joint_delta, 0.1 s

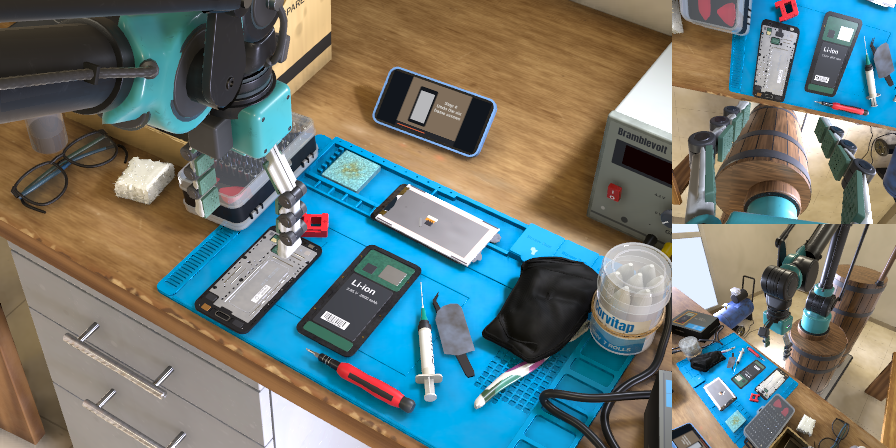R joints -7 -2 121 0 90 7, 630 11 148, 0 0 -100, 0 -100 0, 82. Camera 81 -469 891, 57 40 -72, 56 -83 -1

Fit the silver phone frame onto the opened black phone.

R486566570503498514500
